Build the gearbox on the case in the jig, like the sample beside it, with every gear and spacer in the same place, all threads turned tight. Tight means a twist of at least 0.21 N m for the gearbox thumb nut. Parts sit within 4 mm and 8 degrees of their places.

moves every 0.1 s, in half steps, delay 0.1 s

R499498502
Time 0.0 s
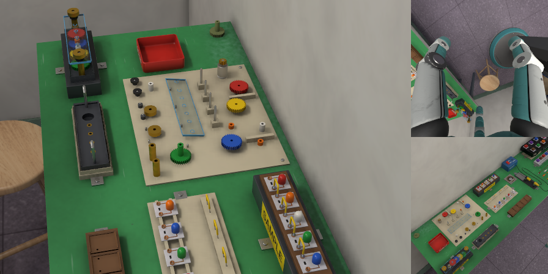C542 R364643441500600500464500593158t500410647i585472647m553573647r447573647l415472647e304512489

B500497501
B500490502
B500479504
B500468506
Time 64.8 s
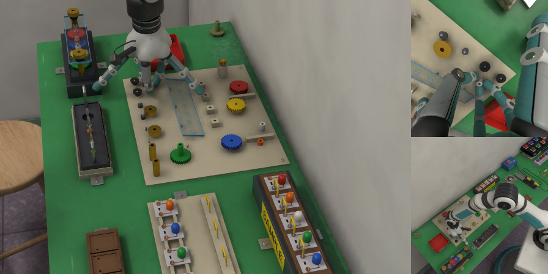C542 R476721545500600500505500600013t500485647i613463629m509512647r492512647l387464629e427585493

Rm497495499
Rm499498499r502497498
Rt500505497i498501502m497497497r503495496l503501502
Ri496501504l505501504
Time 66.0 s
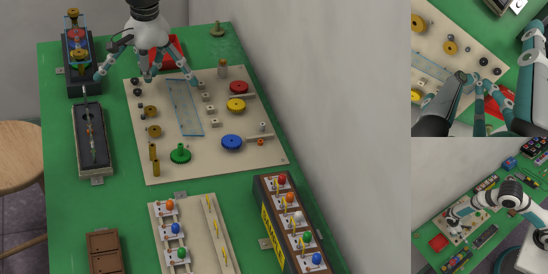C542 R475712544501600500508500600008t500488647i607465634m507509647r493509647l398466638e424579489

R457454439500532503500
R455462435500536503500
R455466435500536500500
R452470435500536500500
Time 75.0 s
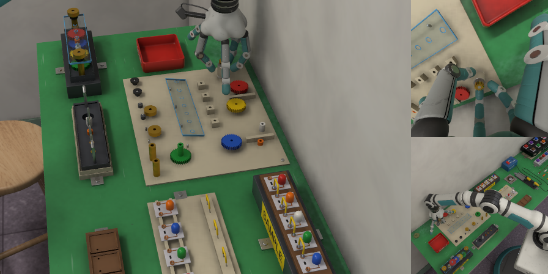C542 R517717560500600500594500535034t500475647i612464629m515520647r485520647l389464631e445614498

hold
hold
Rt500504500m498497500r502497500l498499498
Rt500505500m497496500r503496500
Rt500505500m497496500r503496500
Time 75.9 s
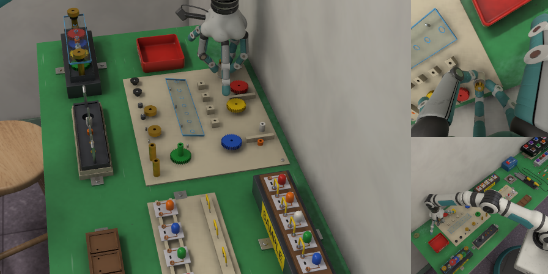C542 R517718559500600500594500535021t500482647i612464629m511515647r489515648l388464630e445615498

Rt500505497i498501502m498497497r503496497l501500500
R498496499i496501504m497496497l503501503
R498488499i494502505l504502504
R494474495i494502505m498497498l503501503
R488460490i494502505l503501502
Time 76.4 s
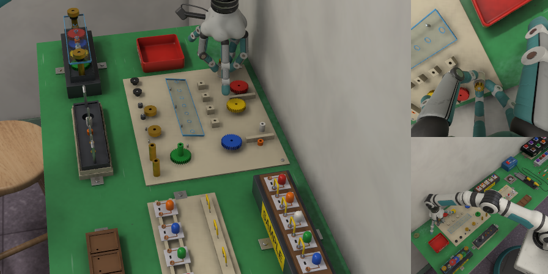C542 R517717560500600500594500535020t500482647i609465632m511515646r489515647l392465634e445614498

R472450480i494502505l503501502
R454448468i494502504l502501502
R436448456m498497499l504501503
R423450448
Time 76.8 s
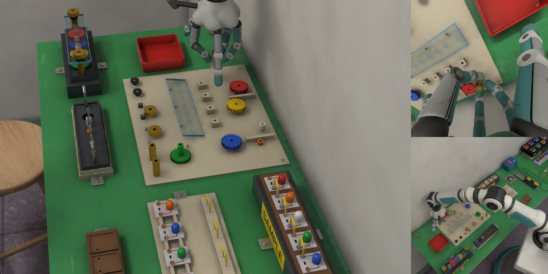C542 R511708556500600500594500535020t500482647i602467638m511515646r489515647l395466636e441601495

R416454445i498501501l501500501
R411462441l501500500
R410466440
R410470440i499500501l500500499
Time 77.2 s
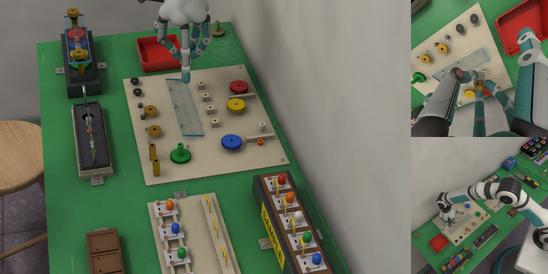C542 R493698544501600500594499535020t500482647i598468640m511515647r489515647l398467638e429581486

R410476440l503501502
R408482439
R407486440
R407492440
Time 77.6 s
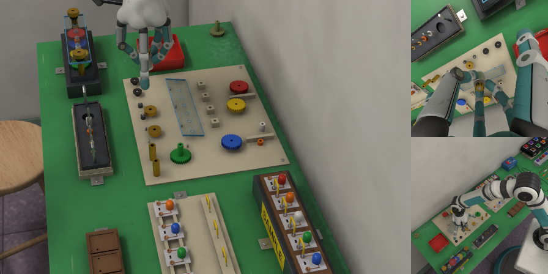C542 R474693531501600500594499535020t500482647i598468641m511515647r489515647l401468640e415567476

R411502441
R416516442
R430530453
R452540467
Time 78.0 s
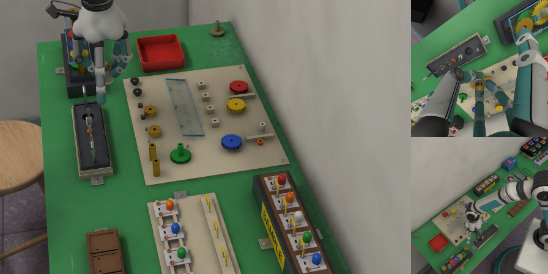C542 R454694519501600500594499535020t500482647i598468641m511515647r489515647l402468641e404560466

R474542481
R489538491
R498526496
R500514497
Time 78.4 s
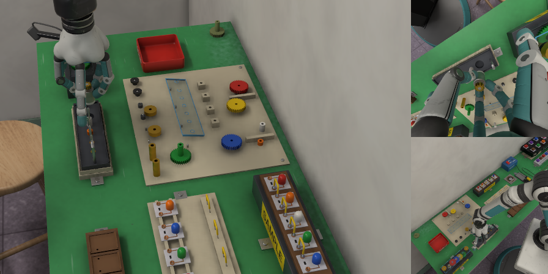C542 R447703515500600500594500535020t500482647i598468641m511515647r489515647l402468641e404561468

R500504497
R500500497
hold
hold
hold
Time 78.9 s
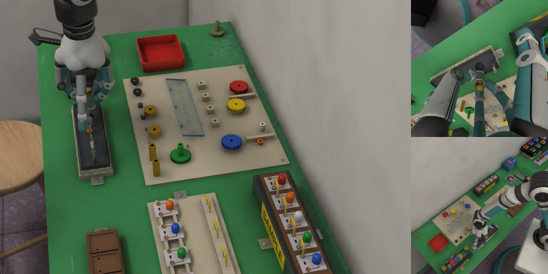C542 R447705515500600500594500535020t500482647i598468641m511515647r489515647l402468641e406561469

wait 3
R498502499
R498508499
R493514499
R489518501
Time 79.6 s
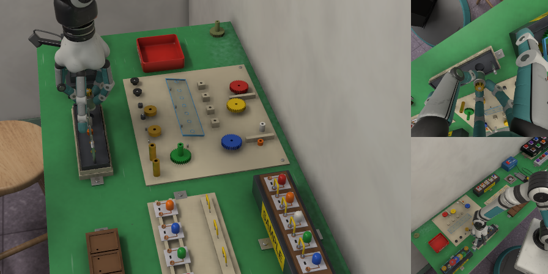C542 R447707515500600500594500535020t500482647i598468641m511515647r489515647l402468641e406562470

R492520501
R497522497
R500516497
R500512497
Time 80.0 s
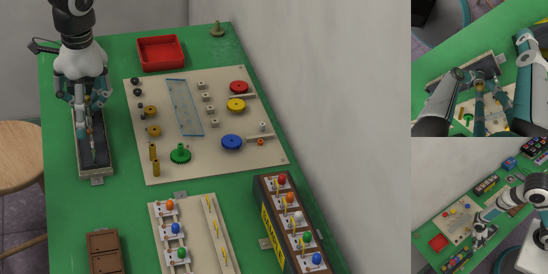C542 R446712515500600500594500535020t500482647i597468641m511515647r489515647l402468641e408564473

R500510497
R500510497
R500508497
R500506497
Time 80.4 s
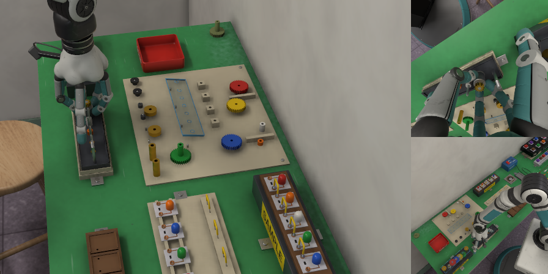C542 R446714515500600500594500535020t500482647i597468641m511515647r489515647l402468641e410565475

R500504497
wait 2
Rt500504498m498498499r502497498
R498498499500502500500t500501499m499499499r501499499
Rt500499500m500501500r500501500
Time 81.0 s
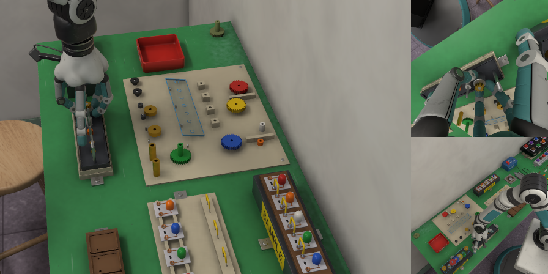C542 R446715515500600500594500535021t500482647i597468641m511515647r489515647l402468641e410565476

R501498498500502500500m501501500
R500492497t500499500r499501500
R500484497t500499500m501501500
R500470497t500497500m502503500r498502500
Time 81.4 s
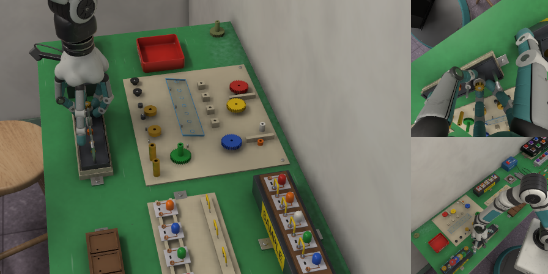C542 R446715515500600500594500534023t500480647i597468641m512516647r489516647l402468641e410565475

R500456497t500494500i505498497m504505500r496505500l495498497
R503442497500502500500i510497493m503504500l490497493
R509434492500504500500i511496492r498503500l490497492
R527438483500508500500i509497492
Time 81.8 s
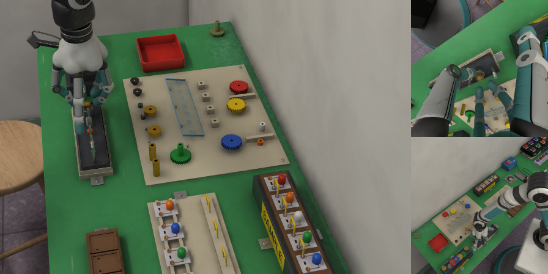C542 R446706515500600500594500533033t500475647i602467638m515520647r486519647l397466638e405562470

R545450472500516500500i506498495l494498494
R566468463500522500500i503499497l495499496
R581484455500528500500
R587498450500530500500i503499497
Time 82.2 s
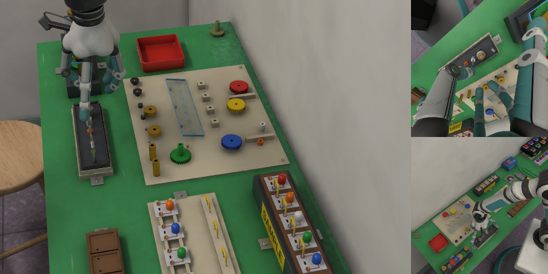C542 R455695510500600500597500523035t500474647i610464632m515521647r485521647l389464630e403559463

R588508448500530500500
R588518448498530499500i503499497
R586524451498530499500
R578528455500528497500
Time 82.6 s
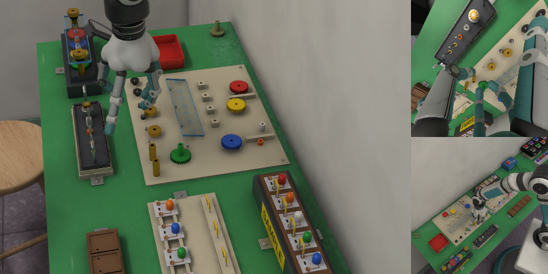C542 R475697500499600500600501500035t500474647i611464631m515521647r485521647l387464629e413562462

R570528459501524498500
R556528466500518500500
R544526474498514499500
R529524483500510497500
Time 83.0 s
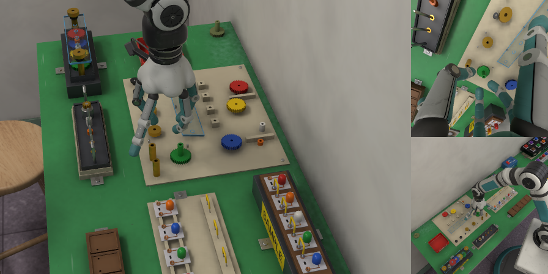C542 R490703491499600501598501482035t500474647i611464631m515521647r485521647l387464630e425568462

R516518490500506497500
R505512494
R501506498
R498504499
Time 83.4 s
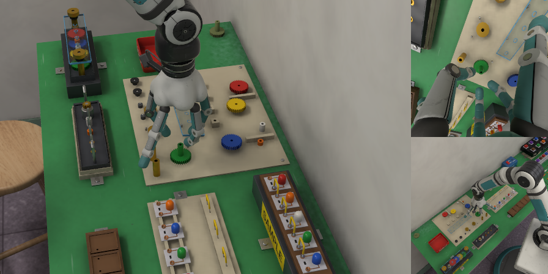C542 R495708489500600500597500477035t500474647i611464631m515521647r485521647l387464630e430571463

hold
hold
hold
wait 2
R500502500t500503500i502500498m498498500r502498500
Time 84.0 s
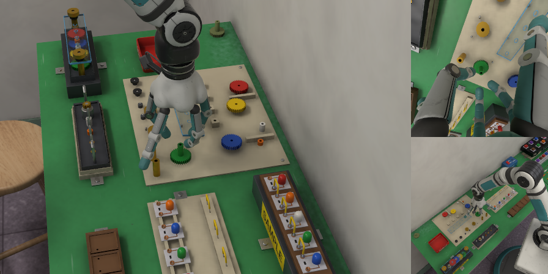C542 R495709489500600500597500477035t500474647i611464631m515521647r485521647l387464630e430571463

R499510502t500506500m497496500r504495500
R501522506m497496500
R501530508t500504498i502499498m498497498r502497498
R501534506t500506498i499500501m497496498r503496498l503501503
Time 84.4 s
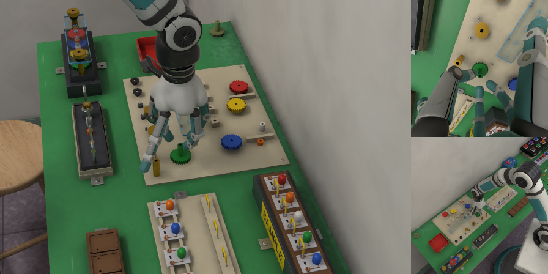C542 R495712490500600500597500477026t500480647i610464632m513517647r488517647l387464630e432573464

R498532499t500501500i503499497m499499500r500499500l500500499
R500524497t500499501i503499497
R498514499r499501501
R498506499l498499498
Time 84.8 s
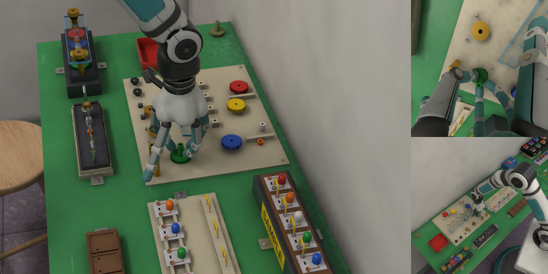C542 R495718490500600500597500477022t500481647i611464631m511516646r489515647l391465632e436576466

Rl498499498
hold
Rl496499496
Rt500502500m499499500r501498500
Rt500505500m497496500r503496500
Rt500505500
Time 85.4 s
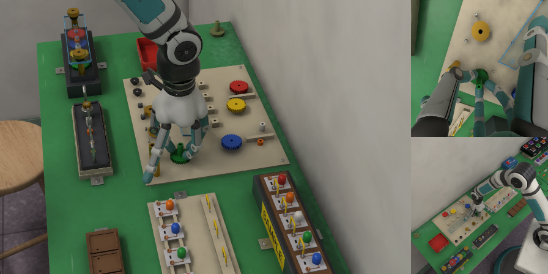C542 R495719490500600500597500477021t500482647i611464631m511515647r489515647l391465633e436577466

Rt500505500m497496500r504496500
Rt500505500m497496500r504495500
Rt500505500m497496500
Rt500500499m497495500r500499499
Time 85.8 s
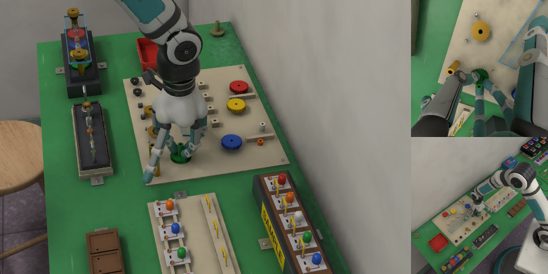C542 R495719490500600500597500477010t500488647i611464631m508511647r493511648l391465633e436577466

Rm496495499
Rt500505497i501500499m498498498r503495497l497499497
Rt500508497i499500501m498498497r505494497l499499499
Ri497501502m499499498r504495498l501500500
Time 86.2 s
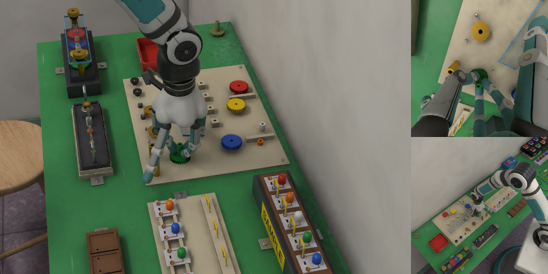C542 R495719490500600500597500477008t500487647i611464631m506509647r493510647l391465633e436577466

R498492499t500506498i497501502l501500501
R498484499i498501502m498497498l501500501
R494472498i495502504r503494497
R490460497502498501500
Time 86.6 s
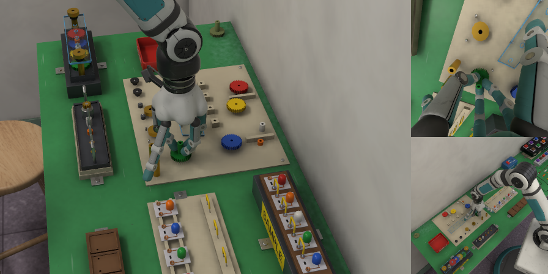C542 R495717490500600500597500477008t500488648i608465634m507509647r493510648l393465635e435576466

R474448497502492501500i498500502
R457444496500486500500i498500501r502493496l501500500
R437442495500480500500
R423444494500476500500l501500501
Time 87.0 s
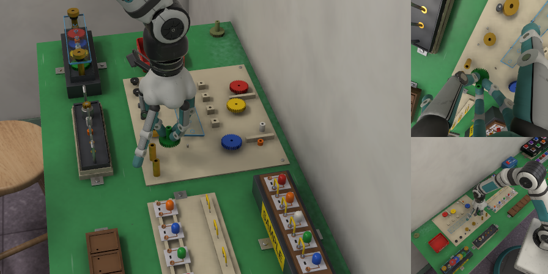C542 R488706490500600500599500485008t500488648i603466637m507509647r493510648l394465635e427569463

R414450495500474500500i498501501l505502503
R411458492499472502500t500506497i497501502r503493497l505502504
R414468492499472502500i497501502
R420476494499474502500r503493496l504501502
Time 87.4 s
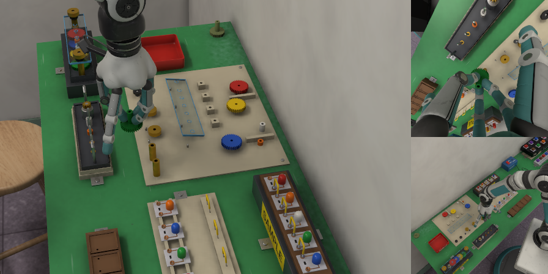C542 R470696489501600500600499505008t500488648i600467639m507509647r493510648l398467638e409560457

R430484495502478501500i498501501l502501501
R445492494502482501500l502501501
R463502495499488502500
R477510497499494502500
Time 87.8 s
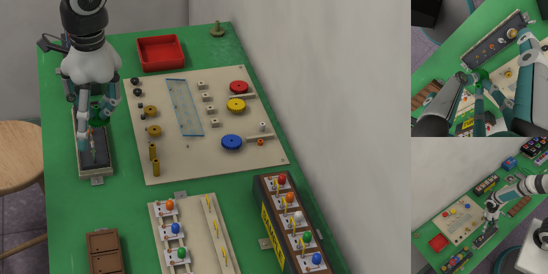C542 R456694488501600500598499520008t500488648i598468640m507509647r493509647l401468640e397556453

R490510500
R497508497
hold
hold
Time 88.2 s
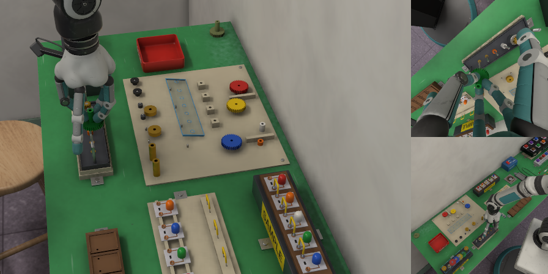C542 R454696488500600500598500522008t500488648i598468640m507509647r493509647l401468640e397556453

hold
Rm499498499r503492496l501500501
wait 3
R498504499
R497508500
R493516502
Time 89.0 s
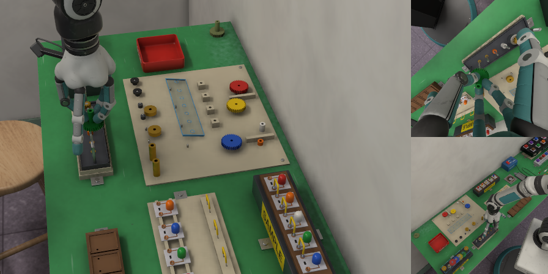C542 R453696488500600500598500522008t500488648i598468640m507509647r492509647l402468641e398556453

R490524502
R492526501
R497522500
R500516497
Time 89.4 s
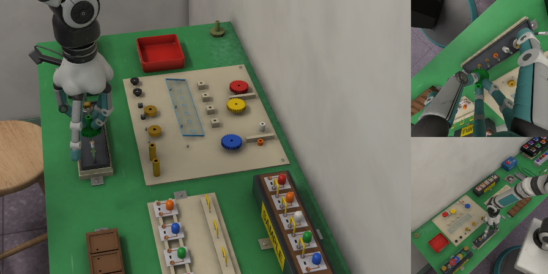C542 R452701488500600500598500522008t500488648i598468640m507509647r492509647l402468641e400557455

R500512497
R500512497
R498516499
R500522500
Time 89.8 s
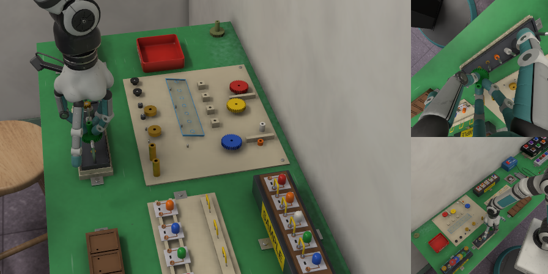C542 R452704488500600500598500522008t500488648i598468640m507509647r492509647l402468641e403558457

R500528500
R501532498
R501532498
R501522498
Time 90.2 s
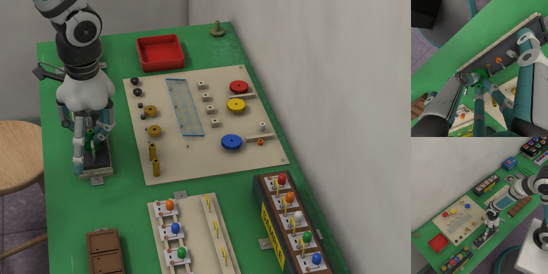C542 R452710489500600500598500522008t500488648i598468640m507509647r492509647l402468641e409560461

R500512497
R500504497
hold
hold
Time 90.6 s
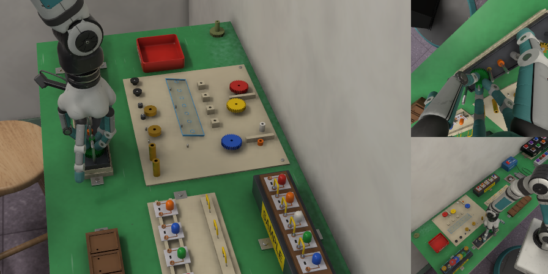C542 R452714489500600500598500522008t500488648i598468640m507509647r493509647l402468641e412562463

Rt500503498m499499499r502496498
Rt500501500m500500501r501500500
Rt500499500m500501500r500501500
R498498499500502500500m501501500r499501500
R498492499t500499499
R500484497m501502500r499501500
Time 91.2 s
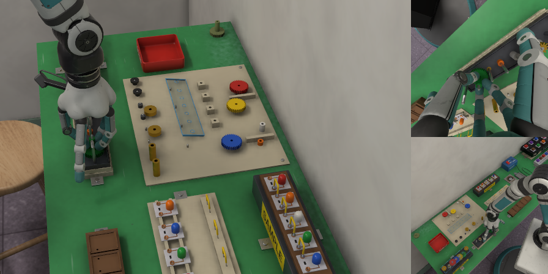C542 R452714489500600500598500521010t500486648i598468640m508510647r492510648l402468641e412562463

R500468497t500495500i501500499m503504500r497504500l499500499
R503454500t500493500i508497495m504507500r496506499l492498495
R513452506500502500500t500491499i511496492m506509500r495508499l489496492
R531458515500506500500t500491499i511496492m506509500r494508499l489496492
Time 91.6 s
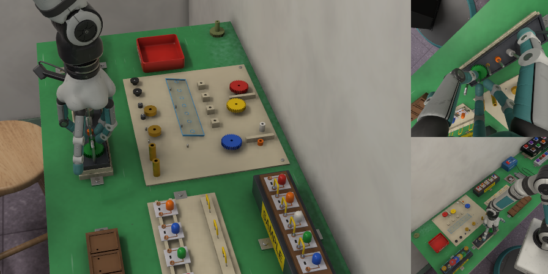C542 R453708489500600500598500521019t500482648i600468639m510513647r490513647l400468639e406559459

R554470528500508500500t500490499i508498494m507510500r494509500
R572482538500510500500t500490500i505499496m506509500r494509500l496499496
R586490546500512500500m504506500l497499497
R593494550500514500500t500497500
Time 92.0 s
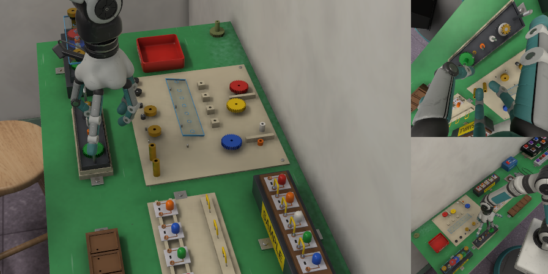C542 R463701495500600500599500515043t500470647i612464630m518524647r483523646l390464631e408560460

R598498551501514498500i502499498
R596500550501514498500l499500499
R595502551501514498500
R595506551501514498500i501500499
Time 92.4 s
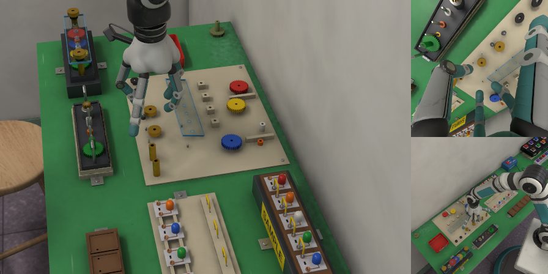C542 R484700506500600500600500505051t500467647i612464630m520527647r481527646l388463630e421567468

R596510550501514498500
R595512548501514498500
R590514547501514498500
R584518545501512498500
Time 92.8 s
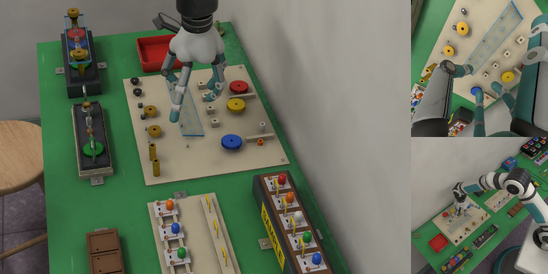C542 R505703518500600500600500494051t500467647i613464629m520527647r481527646l387463629e435580476

R569520538501510498500
R556522530501508498500
R536520519501506498500
R521520509501504498500
